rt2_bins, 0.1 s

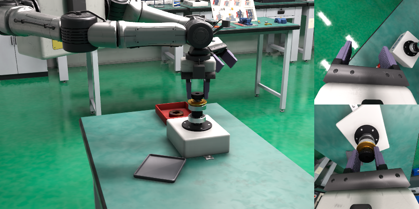R 659 0 160, 0 0 -100, 73 68 0, 37. L 579 255 188, 80 2 -60, 3 -100 0, 72. Base. Camera 1361 -901 521, -65 68 -33, 73 69 -2

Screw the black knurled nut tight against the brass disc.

0 127 128 128 128 128 85 182 128 128 128 128 128 128 61 128 128 128
